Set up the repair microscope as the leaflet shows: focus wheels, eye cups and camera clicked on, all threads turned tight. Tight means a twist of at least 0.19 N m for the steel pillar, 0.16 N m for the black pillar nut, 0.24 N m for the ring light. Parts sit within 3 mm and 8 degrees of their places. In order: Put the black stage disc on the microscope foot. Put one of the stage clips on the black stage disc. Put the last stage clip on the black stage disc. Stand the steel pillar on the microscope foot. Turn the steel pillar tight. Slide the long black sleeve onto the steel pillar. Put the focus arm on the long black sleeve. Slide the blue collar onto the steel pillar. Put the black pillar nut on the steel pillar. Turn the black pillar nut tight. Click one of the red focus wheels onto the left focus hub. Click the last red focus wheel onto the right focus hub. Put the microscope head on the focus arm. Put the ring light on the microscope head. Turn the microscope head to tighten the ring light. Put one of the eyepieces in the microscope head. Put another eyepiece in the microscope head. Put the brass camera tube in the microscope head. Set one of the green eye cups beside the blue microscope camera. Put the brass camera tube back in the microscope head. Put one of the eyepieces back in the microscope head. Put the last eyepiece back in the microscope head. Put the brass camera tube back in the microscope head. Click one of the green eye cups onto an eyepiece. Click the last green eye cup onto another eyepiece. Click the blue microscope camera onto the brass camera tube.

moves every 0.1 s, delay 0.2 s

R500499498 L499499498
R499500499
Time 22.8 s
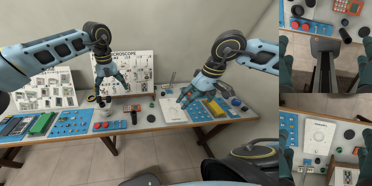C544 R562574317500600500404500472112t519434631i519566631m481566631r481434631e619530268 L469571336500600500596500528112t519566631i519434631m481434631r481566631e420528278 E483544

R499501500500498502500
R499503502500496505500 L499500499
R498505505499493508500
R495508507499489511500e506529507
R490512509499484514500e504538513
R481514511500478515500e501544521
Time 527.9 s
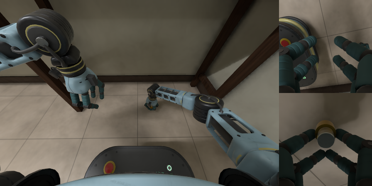C551 R526666352500600501587500451026t519479630i519522631m481507627r481493626e569579297 L460570302501600500523500597026t519521631i519479631m481479631r481521631e390533277 E500550

R500497500
hold
hold
R503490493
R506479484
R511463471
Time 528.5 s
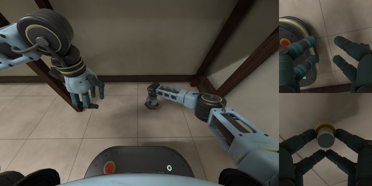C551 R526664352500600500587500451026t519479630i519522631m481507627r481493626e571578298 L460570302501600500523500597026t519521631i519479631m481479631r481521631e390533277 E500550

R515451461
R518443454e554469489
R519439451
R519438449
R519438449498500500500
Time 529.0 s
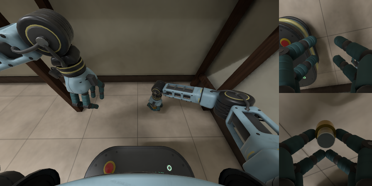C551 R531648340500600502587501451026t519479630i519522631m481507627r481492626e589569295 L460570302501600500523500597026t519521631i519479631m481479631r481521631e390533277 E500550

R519438449
R519438449
R519439450
R518442453
R515452461
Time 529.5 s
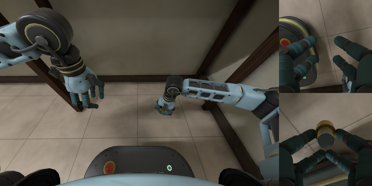C550 R539620317499600502587501451026t519479630i519522631m481507627r481492626e608557285 L460569302501600500523500597026t519521631i519479631m481479631r481521631e390533277 E500550

R511464471
R506479482
hold
Ri500482494
hold
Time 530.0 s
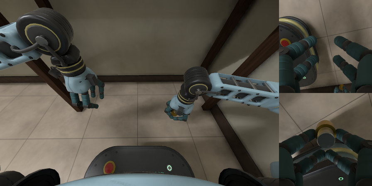C550 R544601302500600501587501451026t519479630i519522631m481507627r481492626e616550276 L460569302501600500523500597026t519521631i519479631m481479631r481521631e390533277 E500550

hold
R501499500e499496500 L500499499
R501496500e501493499 L500496499
R500491500e500490500 L500492499e500492500
R500487500e500487500 L500487500e500487500
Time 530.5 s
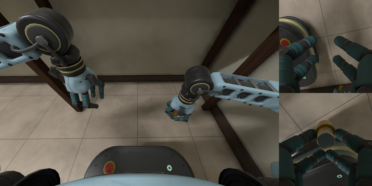C550 R545600301500600500587500451026t519479630i519521631m481507627r481492626e616549276 L460569302501600500523500597026t519521631i519479631m481479631r481521631e390533277 E500550

R500483500e500483500 L500483500e500482500
R500478499e500478500 L500478500e500478500
R500474499e500475500 L500474499e500475500
R500470499e500473500 L500470499e501473500
R500470500e500474501 L500470499e501474501
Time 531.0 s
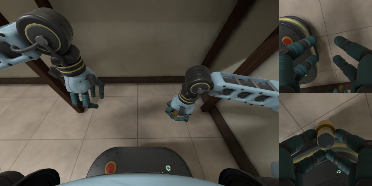C550 R545600301500600500587500451026t519479630i519521631m481507627r481492626e616549275 L460569302501600500523500597026t519521631i519479631m481479631r481521631e390533277 E500550

R500471500e500474501 L500472500e501474501
R500472500e500474501 L500473500e500474501
R500472500e500473500 L500472500e500473500
R500474500e500474500 L500473499e500474500
R500474499e500474500 L500474499e500475500
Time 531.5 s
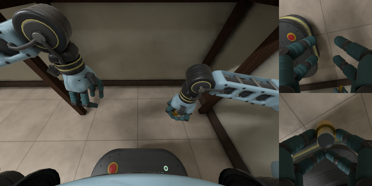C550 R545599301500600500587500451026t519479630i519521631m481507627r481492626e616548275 L460568302501600500523500597026t519521631i519479631m481479631r481521631e390532277 E500550

R500475499e500476500 L500476499e500476500
R500476499e500477500 L500476499e500477500
R500478500e500478500 L500478499e500478500
R500478500e500478501 L500478500e500478500
R500477500e500478501 L500478500e500478501
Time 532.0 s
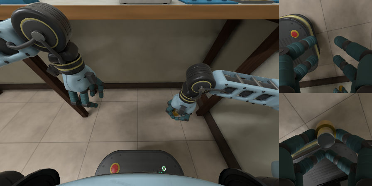C550 R545598301500600500587500451026t519479630i519521631m481507627r481492626e616548275 L460568302501600500523500597026t519521631i519479631m481479631r481521631e390532277 E500550

R500474499e500476500 L500475500e500476501
R500474499e500474500 L500474499e500475500
R500475499e500475500 L500475499e500476500
R500476500e500477501 L500476499e500477500
R500476500e500477501 L500476499e500477500
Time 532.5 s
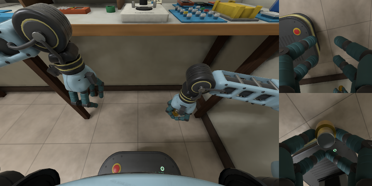C550 R545599301500600500587500451026t519479630i519521631m481507627r481492626e616548275 L460568302501600500523500597026t519521631i519479631m481479631r481521631e390532277 E500550

R500476500e500477501 L500476499e500477500
R500476499e500477500 L500477499e500477500
R500477499e500477500 L500477500e500477500
R500477499e500478500 L500478500e500478501
R500476500e500477501 L500476499e500477501
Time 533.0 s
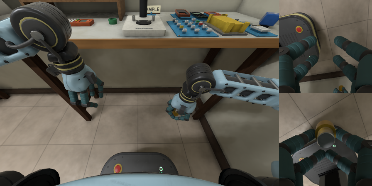C550 R545598301500600500587500451026t519479630i519521631m481507627r481492626e616548275 L460567302501600500523500597026t519521631i519479631m481479631r481521631e390532277 E500550

R500474500e500475501 L500474499e500475500
R500476499t500509498i500482493e500475500 L500475499e500475500
R500476499e500475500 L500475499e500476500
R500477499e500477500 L500477499e500477500
R500476500e500478501 L500477499e500477500
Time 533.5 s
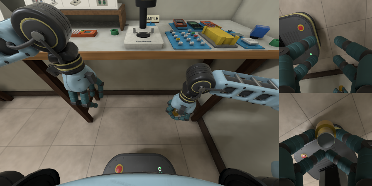C550 R545598301500600500587500451027t519479630i519521631m481507627r481492626e616548275 L460568302501600500523500597026t519521631i519479631m481479631r481521631e390532277 E500550

R500476499e500477501 L500477499e500477500
R500476499e500477501 L500477500e500477501
R500477499e500475500 L500477500e500476500
R500478500e500477500 L500478499e500477500
R500481500e500479500 L500481499e499479500
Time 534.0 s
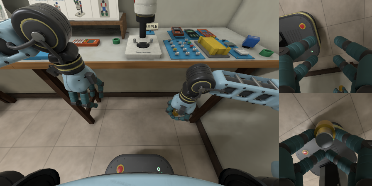C550 R545599301500600500587500451026t519478631i519520631m481507627r481492626e616548275 L460568302501600500523500597026t519521631i519479631m481479631r481521631e390532277 E500550

R500486499e500484500 L500486499e499484500
R500491499e500489500 L500491499e499490500
hold
hold
hold
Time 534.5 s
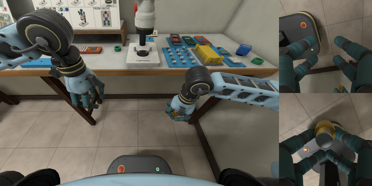C550 R545600301500600500587500451026t519478631i519520631m481507627r481492626e616549275 L460570302501600500523500597026t519521631i519479631m481479631r481521631e390533277 E500550

hold
R500497499 L500497500
R500494499e500496501 L500494500e500495501
R500490500e500491501 L500490499e500491500
R500486500e499486501 L500486499e500486500
R500482499e500482501 L500482499e500482500
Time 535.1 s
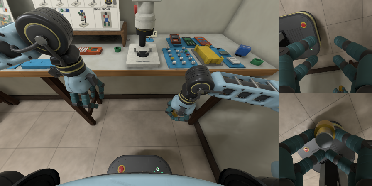C550 R545600301500600500587500451026t519478631i519520631m481507627r481492626e617549275 L460569302501600500523500597026t519521631i519479631m481479631r481521631e390533277 E500550

R500477499e500478501 L500477499e500478501
R500473499e500474500 L500473499e500474501
R500469499t500511497i500484494e500471501 L500469499e501472500
R500469499e499473501 L500470499e501473500
R500472499e499475501 L500472499e501475500
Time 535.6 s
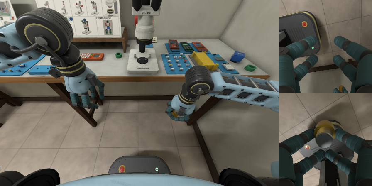C550 R545600301500600500587500451026t519478631i519520631m481507627r481492626e616550275 L460569302501600500523500597026t519521631i519479631m481479631r481521631e390534277 E500550

R500474500e499477501 L500475499e501477501
R500476500e500477501 L500477499e500477501
R500474499e500475501 L500474499e500475501
R500473499e500473500 L500473499e500473500
R500474499e500474500 L500474499e500474500
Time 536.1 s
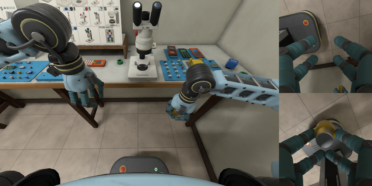C550 R545599301500600500587500451026t519478631i519521631m481507627r481492626e616549275 L460568302501600500523500597026t519521631i519479631m481479631r481521631e390533277 E500550

R500474499e500475501 L500474499e500475500
R500475499e500476501 L500475499e500476501
R500473499e500474501 L500473499e500474501
R500472499e500473501 L500473499e500473500
R500473499e500473501 L500473499e500474500
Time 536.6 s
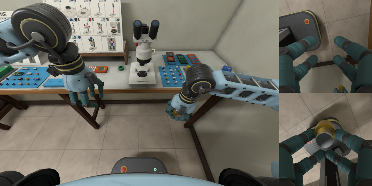C550 R545599301500600500587500451026t519478631i519521631m481507627r481492626e616550275 L460568302501600500523500597026t519521631i519479631m481479631r481521631e390533277 E500550

R500475499e500475501 L500475499e500475500
R500474500e500475501 L500474499e500475501
R500473500e500474501 L500473499e500474501
R500472499e500473501 L500472499e500473500
R500474499e500474500 L500474499e500474500
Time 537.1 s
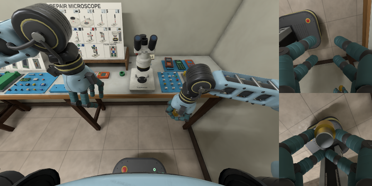C550 R545599301500600500587500451026t519478631i519521631m481507627r481492626e616550275 L460568302501600500523500597026t519521631i519479631m481479631r481521631e390533277 E500550

R500475499e500475500 L500476499e500475500
R500475499e500475501 L500476499e500476500
R500475499e500476501 L500475499e500476501
R500475499e500475501 L500474499e500475501
R500472499e500473501 L500472499e500474501
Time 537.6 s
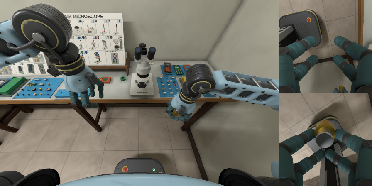C550 R545599301500600500587500451026t519478631i519521631m481507627r481492626e616549275 L460568302500600500523500597026t519521631i519479631m481479631r481521631e390533277 E500550

R500472499e500473501 L500473499e500473500
R500472499e500473501 L500473499e500474500
R500474499e500475501 L500474499e500475500
R500476499e500476501 L500475499e500476500
R500476499e500477501 L500476499e500476500
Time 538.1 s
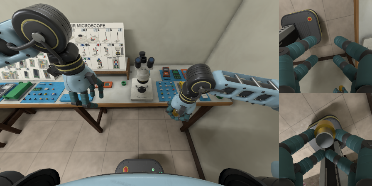C550 R545599301500600500587500451026t519478631i519521631m481507627r481492626e616549275 L460568302501600500523500597026t519521631i519479631m481479631r481521631e390533277 E500550

R500478499e500477501 L500478499e500477500
R500480499e500478500 L500481499e499479500
R500485499e500482500 L500485499e499482500
R500490499e500488500 L500490499e499488500
hold
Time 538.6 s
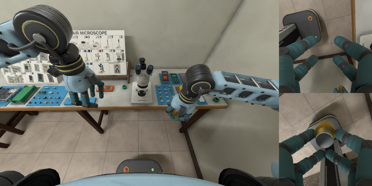C550 R545599301500600500587500451026t519478631i519521631m481507627r481492626e616549275 L460569302501600500523500597026t519521631i519479631m481479631r481521631e390533277 E500550

hold
hold
R497499502500504504500 L506505503500496496500t500502500i500498500m500498500r500502500
R493500504500510509500 L513512507499490490500
R490501508500519516500 L520521513496483482500
R488501510498526521500 L524526516494477476500
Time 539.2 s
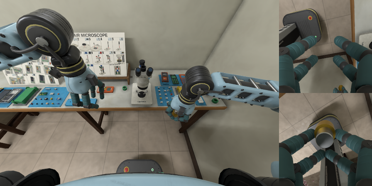C550 R544600301499600500587501450026t519478631i519521631m481507627r481492626e617549275 L460570303502600500522500598027t519521631i519478631m481479631r481522631e390533277 E500550

R488502511496531525500 L525528517491473472500
R488502510493533527500 L524527516488471470500
R489502509491533529500 L523525515485471469500
R489502509488532529500 L523525514483472469500
R490502509485530529500 L523524514480473470500
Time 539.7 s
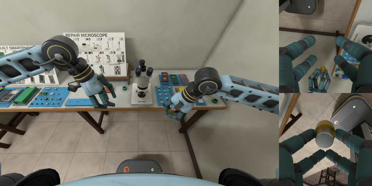C550 R539601305469595502558521421026t519478631i519521631m481507627r481492626e622552266 L471581309536593495489509599030t519523631i519477631m481477631r481523631e386542274 E500550

R491502509483528529500 L523525514478475470500
R491503508480527530500 L524525514475477470500
R491503508478525530500 L526526513473480470500
R491503508476523530500 L530527513472483471500
R491503509474521530500 L534527512473485473500
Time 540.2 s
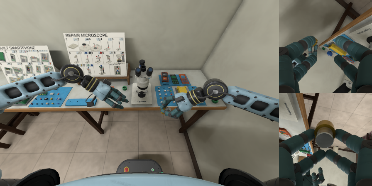C550 R533602310432573505507514401026t519478631i519521631m481507627r481492626e626555255 L483591315576565491466550580030t519523631i519477631m481477631r481523631e383553271 E500550

R490504509472518530500 L534523508477489478500
R490504509471515530500 L530517504484492484500
R489504509470512530500 L519509501491496491500
R489504509470510530500e491522514
R488504509469507530500 L502500499
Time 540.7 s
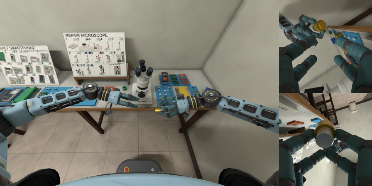C550 R528603314408538507480470407026t519478631i519521631m481507627r481492626e626560254 L497601320595530490478585547030t519523631i519477631m481477631r481523631e389568276 E500550

R486504509468505530500
R485504511468501530500
R484503511470499528500
R486503510476498523500
R488502508482498517500
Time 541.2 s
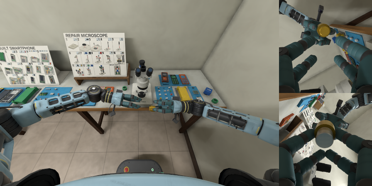C550 R522605319400496508497424435026t519478631i519521631m481507627r481492626e620572261 L500603320596526491481588544030t519523631i519477631m481477631r481523631e390570277 E500550

R492501504490498510500
hold
hold
hold
hold
